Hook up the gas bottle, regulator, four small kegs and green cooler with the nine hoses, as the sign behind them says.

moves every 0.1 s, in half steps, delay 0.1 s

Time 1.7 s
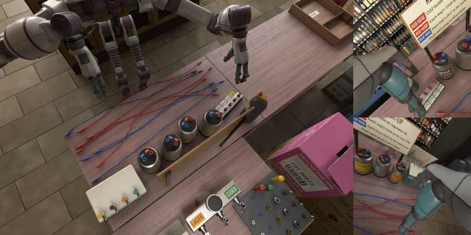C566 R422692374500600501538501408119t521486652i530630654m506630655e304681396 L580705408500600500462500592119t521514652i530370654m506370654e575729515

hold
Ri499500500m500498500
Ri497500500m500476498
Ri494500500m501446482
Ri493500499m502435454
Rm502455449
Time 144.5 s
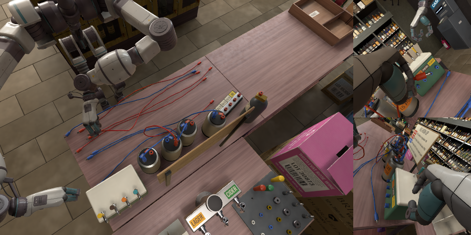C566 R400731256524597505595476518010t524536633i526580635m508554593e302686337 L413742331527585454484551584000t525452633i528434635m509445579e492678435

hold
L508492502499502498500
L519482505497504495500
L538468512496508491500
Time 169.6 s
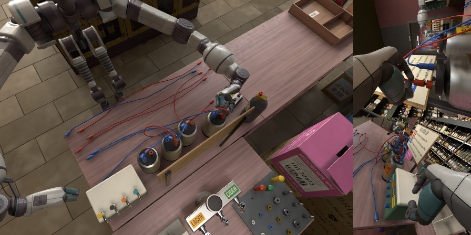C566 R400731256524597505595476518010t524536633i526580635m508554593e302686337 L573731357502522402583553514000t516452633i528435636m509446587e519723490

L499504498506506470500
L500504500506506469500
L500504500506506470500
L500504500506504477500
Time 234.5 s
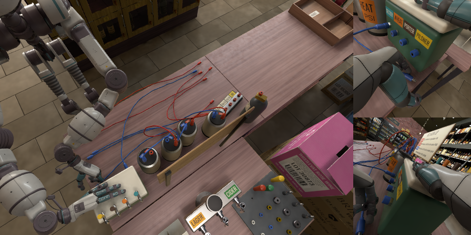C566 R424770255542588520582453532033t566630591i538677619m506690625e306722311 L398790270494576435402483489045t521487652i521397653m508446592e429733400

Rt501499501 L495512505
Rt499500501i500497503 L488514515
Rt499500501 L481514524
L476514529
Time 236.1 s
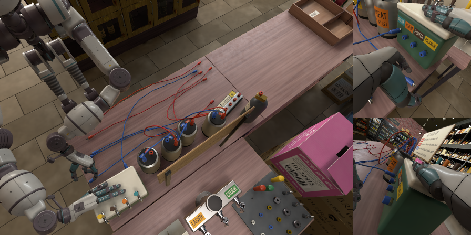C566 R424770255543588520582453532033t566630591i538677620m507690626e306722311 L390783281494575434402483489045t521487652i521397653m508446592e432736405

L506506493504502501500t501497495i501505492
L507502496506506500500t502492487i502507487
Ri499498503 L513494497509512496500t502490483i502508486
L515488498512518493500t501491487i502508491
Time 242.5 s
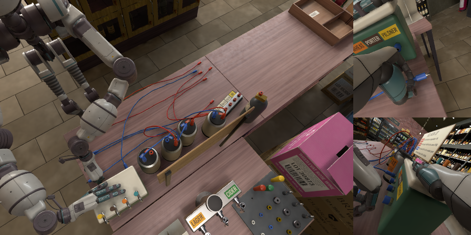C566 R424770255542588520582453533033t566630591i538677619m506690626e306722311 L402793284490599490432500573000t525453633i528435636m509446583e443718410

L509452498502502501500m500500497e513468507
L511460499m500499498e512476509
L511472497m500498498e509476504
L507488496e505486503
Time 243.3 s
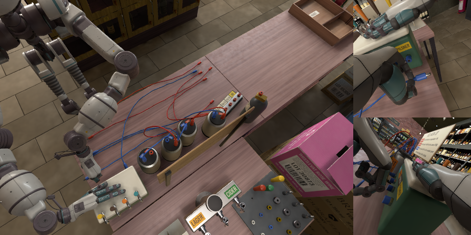C566 R424770255542588520582453533033t566630591i538677619m506690626e306722311 L403780285490599491433500574000t525453633i528435636m508444578e446712411

hold
L507508496502496501500
L511506499502490501500
L514502504500482500500
L517500506500476500500
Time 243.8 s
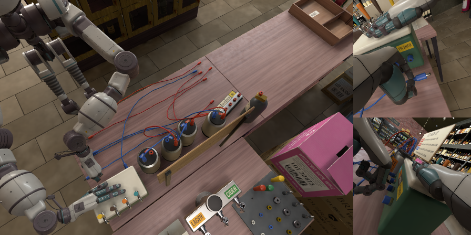C566 R424770255542588520582453533033t566630591i538677619m506690626e306722311 L404779286490599491429500571000t525453633i528435636m508444578e446712411

L520498511502468501500
Rt501499502 L523496514502464501500e499490496
L525496517502462501500t501489494i502511493
Rm504491510 L525494517502462501500t501487493i502513492
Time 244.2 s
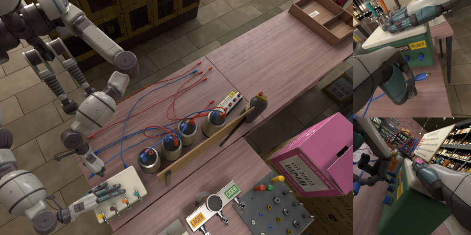C566 R424770255542588520582453533033t568630591i538677619m506690626e306722311 L408777290492599488415500552000t525453633i528435636m508444578e446711411

Rt499499501 L525494517502462501500t502485492i503514491
Rt499499501 L525494515502462499500t502484491i503516490
Ri500497504 L525496515504460499500t502482490i503517488e491494487
L523496514504460501500t503481489i504518487e491494487
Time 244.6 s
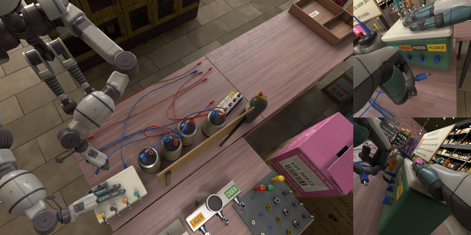C566 R424770255542588520582453533033t566630591i538677619m507690626e306722311 L412774295496599486404500527000t525452633i528436636m509444578e446711410

Rt501499501 L525492517504462501500e492496490
Ri500498503 L525492517502462499500e490502489
Ri500498502m503491509 L525494515502460499500i504518488e490500489
Rt501500500 L525496515504460501500e491484485
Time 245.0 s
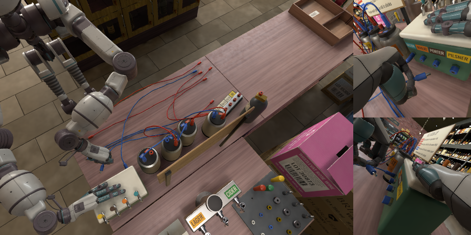C566 R424770255542588520582453532033t565630591i538678620m507690626e306722311 L417770300499599486400499499000t525452633i528436635m509444578e444711409

Ri499498502m502491509 L525494515504462501500e494460484
Rt502499500 L525492515502462499500e495444486
L525494515502462501500e494438484
Ri500498501m503492508 L525494515504462501500e491440485
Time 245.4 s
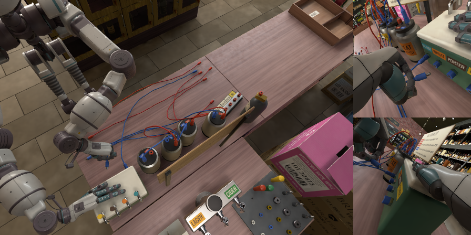C566 R424770255543588520582453533032t564630591i537677620m506689626e307722311 L422767306504599486405499468000t525452633i528436635m509444578e443701406

Rt502499501i500498500 L525494515504462501500e491448487
L523492514502462501500e490454489
Ri500498500m503493508 L524496512502466501500e494466492
Ri500496502m503492509 L521494507502470501500e492466492
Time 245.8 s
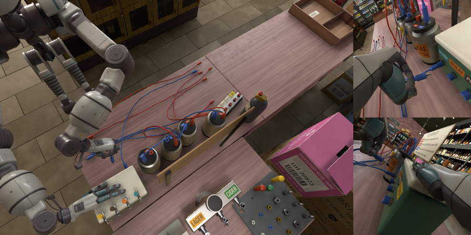C566 R424770255542588520582453533032t565630591i538677619m506690625e307722311 L426765310507599488416499446000t525452633i528436635m509444578e442693404

Ri500497501 L515502504504478501500t502483490i503517489e493474494
Ri500497502 L513500499502486501500t502486492i503514491e493474494
R499566498 Lt502486493
Ri499498503 Lt501490495i502510494m500500499
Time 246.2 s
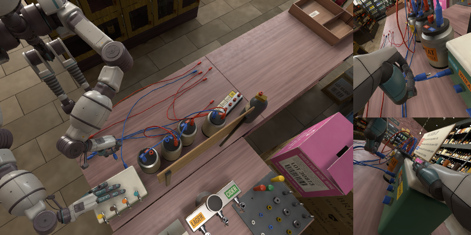C566 R424770255542589520582454533032t565630591i538676618m506690625e306722311 L428763313508599489424499435000t525452633i528436635m509444578e441688403

Lt501491496i502509495
Ri500499503 L504508491
Ri500498504
Ri500497505 Lm500500501
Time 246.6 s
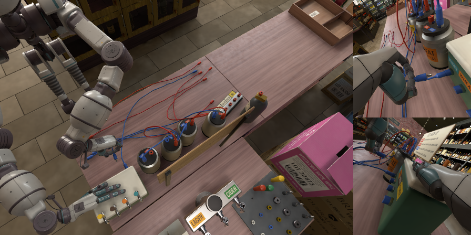C566 R424770255542588520582453533032t565630591i538677619m506690626e306722311 L428763313508599489424499435000t525453633i530436636m509444578e441687403

hold
L503516488e495496495
Ri500497504 L500524484501498502500e487490486
L496538476503496503500e477496476
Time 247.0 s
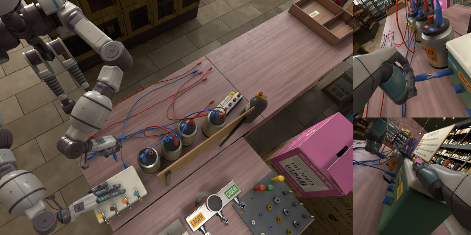C566 R424770255542588520582453533032t565630591i538677620m506690626e306722311 L428765312508599490424499435000t525453634i530436636m509444578e440686402

Ri500498503 L492548469504494501500t500490495i500510494e471512470
L489562464504494501500e466530464
L492562461502494501500i500509494
Ri500498502 L496558462502494501500
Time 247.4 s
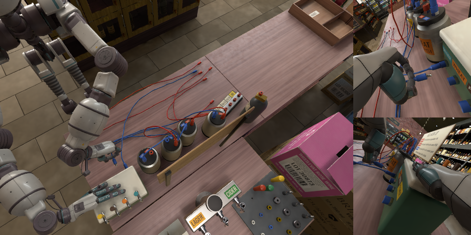C566 R424770255543588520582453533032t565630591i538677620m506690626e306722311 L425773307508599492427500432000t525453633i530436636m509444578e434689397

L498546467t501489494i500511493
L503528472t501487493i501513491
Rm502491508 L507518481i501512492
L507510487499500502500t501491495i501509494
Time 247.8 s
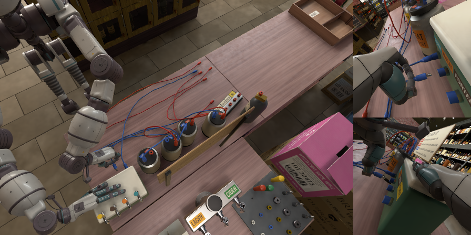C566 R424770255542588520582453533033t565630591i538677619m506690626e306722311 L424779302508599492428500430000t524452633i528436636m509444579e428695391

hold
Rt502499501m503490510
Li499509494
Ri500497503
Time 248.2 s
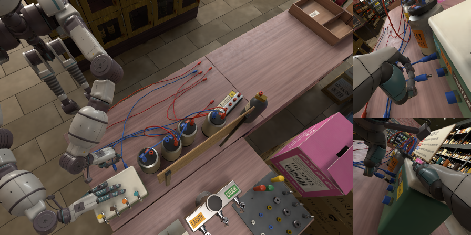C566 R424770255542588520582453533033t566630591i537678619m506689625e306722311 L425779302507599492428499430000t525453633i532436636m509444579e428695391

Rm503489511
L504510493
hold
Rm503489511 L505508489
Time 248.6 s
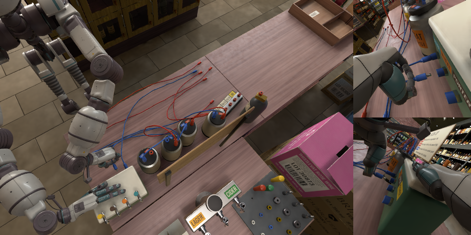C566 R424770255542588520582453533032t566630591i537677619m506689625e306722311 L425780302507599492428499430000t524453633i529436636m509444579e428695391

L506506485
Rm503489512 L506506483
L506506483500500500500
Rm503490511 L509506482
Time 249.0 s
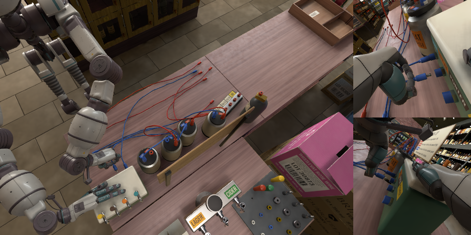C566 R424770255542588520582453533032t566630591i537677619m506689626e306722311 L425779301507599492428499430000t524453633i529436636m509444579e428695390

L509506482
Rm503491510 L511508482
L509510482
L511510482
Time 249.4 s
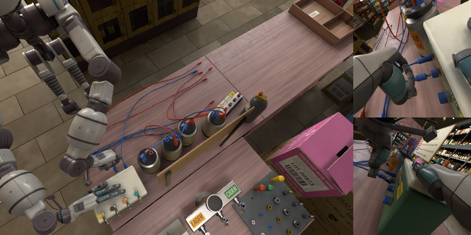C566 R424770255543588520582453533032t566630591i537677619m506690626e306722311 L426779298507599492428499430000t524453633i529436636m509444579e426696389

Rm503492509 L511510482501500498500
Rm503492508 L513510483t501490495i501510494
L511512482t502488494i502512492
Ri501498503m503492508 Lt503486493i503514491
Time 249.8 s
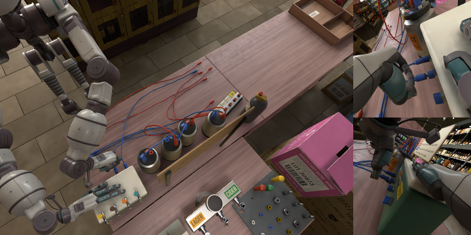C566 R424770255542588520582453533032t566630591i537677619m506690626e306722311 L427779297508599491428500430000t523453633i528435636m509444579e425696388

Rm503491509 L507510489t503484492i503515490
L506508493t503483491i504517489
hold
Ri501498502 L506510491
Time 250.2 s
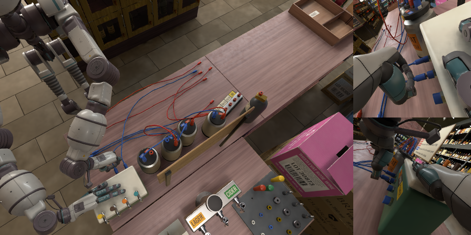C566 R424770255542588520582453533033t566630591i538678619m506690626e306722311 L427779296508599491428500430000t523452633i528435636m509444579e424696388

Ri501499502 Lt504483490
hold
hold
Rt502499501i500496504 Lt504481489i504519487
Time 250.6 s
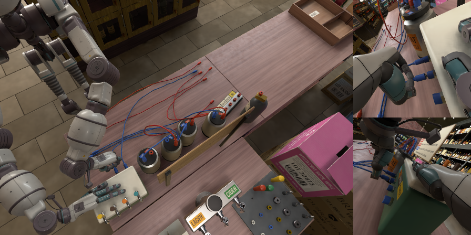C566 R424770255542588520582453533033t566630591i538678619m506690626e306722311 L427779296508599491428500430000t523452633i528435636m509444579e424696388

L509512488
Ri500497503 L512512485
Ri500498502 L513510481
Rt499500500 L514510479
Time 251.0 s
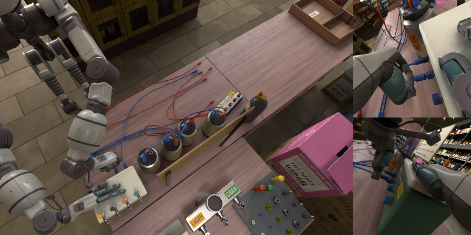C566 R424770256542588520582453533033t567630591i538677619m506690626e306722311 L428779296508599491428500430000t523452633i528435636m509444579e424697388

L517510475
L519510474
Rt501499501 L504512491i504520486
R501568496m505490510 L504512491
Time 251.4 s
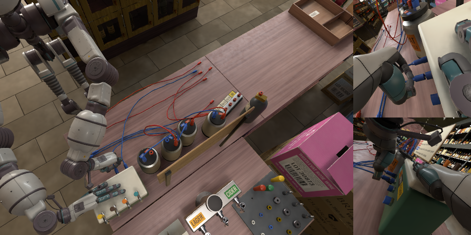C566 R424770256542588520582453533032t564631591i537678619m505690625e308722311 L428779296508599491428500430000t522451633i528434637m509444579e423697387

Rt502499501
hold
Ri500497503
L509512488
hold
Rt501499501 L509510490
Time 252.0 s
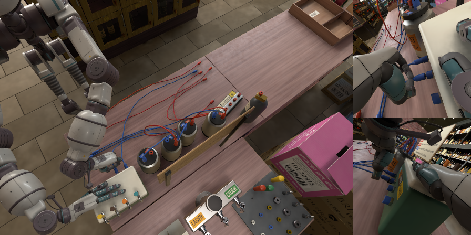C566 R424770256542588520582453533032t566630591i538677619m506690626e307722311 L428779296508599491428500430000t523451633i528434636m509444579e424697388

R501570496
hold
hold
hold
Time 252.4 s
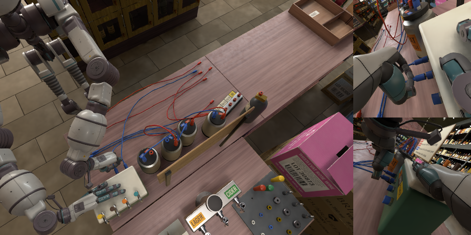C566 R424770255542588520582453533032t565630591i538677619m506689626e307722311 L428779296508599491428500430000t523451633i528434636m509444579e424697388

L510512486
L511512482
Rm505491510 L514512479
L516510477
L519510474
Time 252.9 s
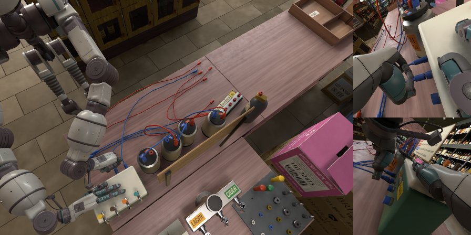C566 R424770256542588520582453532033t565630591i538677619m506690626e307722311 L428779295508599491428500430000t523451633i528434636m509444579e423698387

L522510471
Rt502499501 L523512469
Ri499497504m505491509 L525514469
L507514489
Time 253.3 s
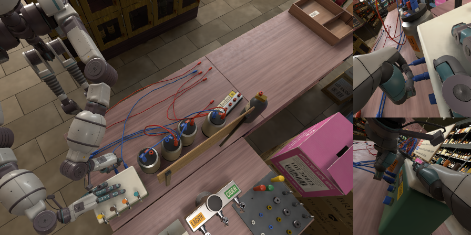C566 R424770256542588520582453532033t565631591i537677619m506690626e308722311 L428778294508599491428500430000t522451633i528433636m509444579e422698387

Rt503498501 L508516492
Rt504498501i501497503
Rt502499501m504491509 L507514487
hold
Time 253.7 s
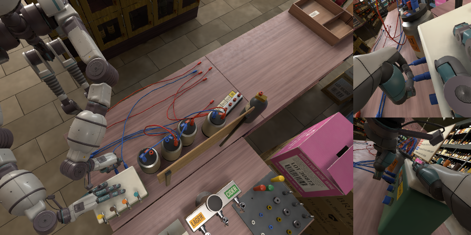C566 R424770255542588520582453532033t566630592i538677620m507690626e307722311 L428778295509599491428500430000t522451633i528434636m509444579e423698387

Rt502499500
Rt503498500i500498503
Rt503499500 L509514490t504488493i503514490m500501503
Rt503499501m503491510 L508512492t503501498i500499496m500500507
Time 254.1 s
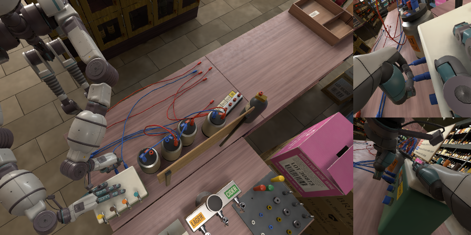C566 R424770255542588520582453532033t565630591i538677619m507690626e307722311 L428778295508599491428500430000t522451633i528434636m509444579e423698387

Rt502499501i500498502 L506508493t502511502i498488499m500502510
Rt501499501i500497503 L504504493t502512502i498486500m500501510
Rt502499501i500498502m502491509 L503492495t502511501i498488501
Rt501499501i500498503 L501478496t501504500i500496501
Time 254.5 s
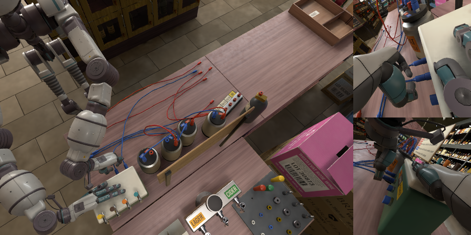C566 R424770255543588520582453532033t567630591i538677619m507690626e306722311 L428777295508599491428500430008t524462634i526422635m509446590e424697387

Rt501499501 L498458501m500500502
R499568498t502498501i500498502 L492446508t500499500i500501500e517454515
Rt501499501m502491509 L490436514
Rt503498501 L485434517
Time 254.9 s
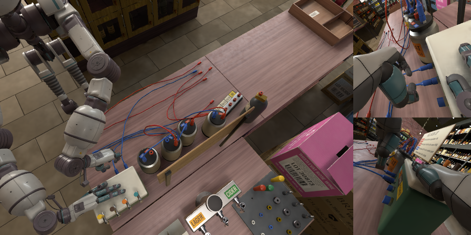C566 R424770255542588520582453533033t567630591i538678619m507690626e307722311 L426764298509599491428500430010t524464633i526420636m509446593e428688391

Rm501491509 L488444513e511448513
Ri499497503 L492456508e504446509
Rt503499501 L496478501503500503500e498464501
Rt502499501 Le496482499
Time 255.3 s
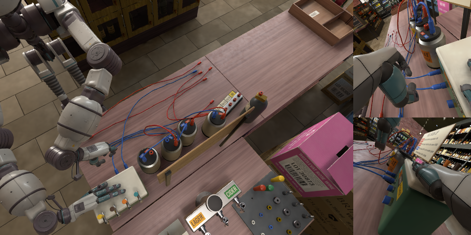C566 R424770255542588520582453533033t567630591i537677619m507690625e307722311 L423753302508599491428500430010t524464633i526420635m509446593e429679393

hold
Rt500499500
Rt502499500m502491510
Ri500497503
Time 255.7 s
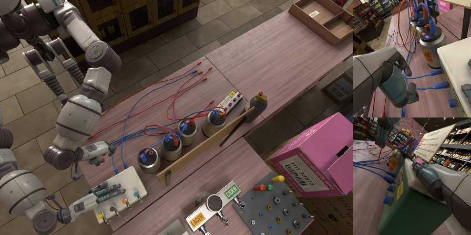C566 R424770255542588520582453533032t565630591i537677619m506690625e307722311 L423753302508599492428500430010t524464633i526420635m509446593e429678393

Rt503499501 L502508492500502500500
L500506494500504500500
Ri500497504 L497506497500510500500
L492508498500518500500
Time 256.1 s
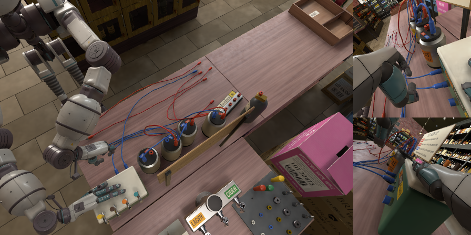C566 R424770255542588520582453533032t566630591i537677619m506690626e306722311 L423753302508599491427500432010t524464633i526420635m509446593e429678393

L489510501500528500500
Rt502498501i501497504 L485512502500534500500
L485512502500538500500
Ri501497503 L485514502500540500500
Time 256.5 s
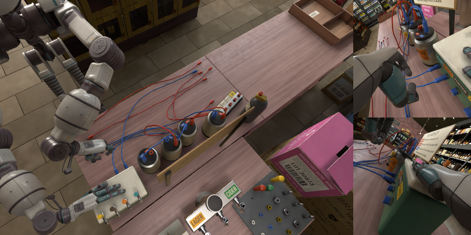C566 R424770255542588520582453533033t565630591i538677620m506690626e306722311 L419753304506599489414500449010t524464633i526420635m509446593e433676397

Ri500497503 L484514504502540501500e524484527
Rt503499501 L484514504502540501500e522480528
R499568498t503499501m501491509 L482512504501540502500
L484514504499538502500
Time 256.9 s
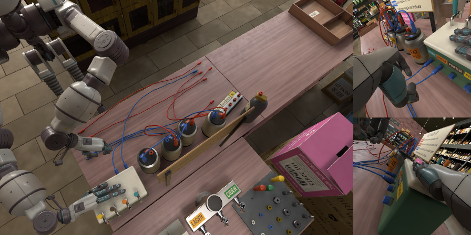C566 R424770255542588520582453533033t565630591i538677620m507690626e307722311 L415754307504599487403500476010t524464633i526420635m509446593e438672403

Rt502499500m501491509 L484514504499538502500
L485514502502540501500
L485514502502540501500e520488528
L485514502499538502500e521490530
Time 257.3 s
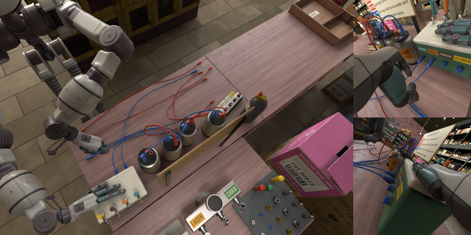C566 R424770255542588520582453533032t564631591i538677619m506689626e307722311 L410755309500599487400501504010t524464633i526420635m509446593e443671409

L484512504499538502500e522490533
L484514504501540502500
Ri500497503 L485512502499540502500
L485516502499540502500
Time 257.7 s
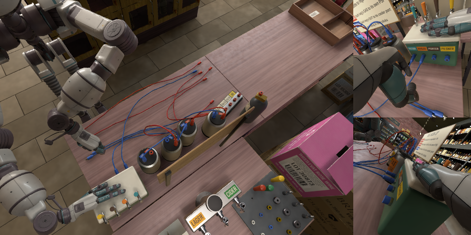C566 R424770255542588520582453533032t564631591i538677619m506689626e307722311 L406756312496599487405500532010t524464633i526420635m509446593e447669415

L485514502500540500500e521498532
Rt502499501 L485512502502540501500e517496529
L482512504501538502500e522500535
Rm501491510 L485512502499538502500e522504535
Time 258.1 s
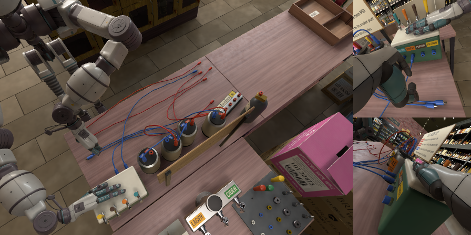C566 R424770255542588520582453533032t564631591i537677619m506690626e307722311 L401757314493599489419501558010t524464633i526420635m509446593e451668421

Rt502499501 L487516503499538502500e517504529
L487528501501534502500
L490540497501528502500
Rt502499501 L497562497501518502500
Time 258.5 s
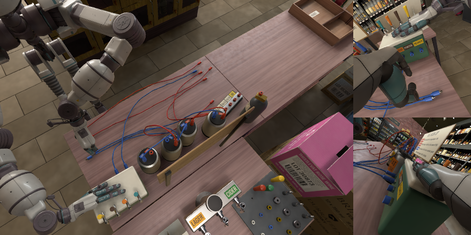C566 R424770255542588520582453533032t565631591i537677619m506690626e306722311 L397760316491599491436501577010t524464633i526420635m509446593e455669427

L501576496499510502500e507538496
Rm501491509 L502582494
Rt502498501 L502572492
Ri501497503 L504554491502500501500
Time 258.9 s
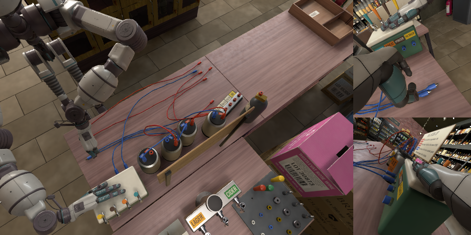C566 R424770255542588520582453533032t565630591i537677619m506690626e306723311 L396774317489599492442501581010t524464633i526420635m509446593e456677426

L506534491
Rt503499501
Rt502499501i500497504
Rt502499501
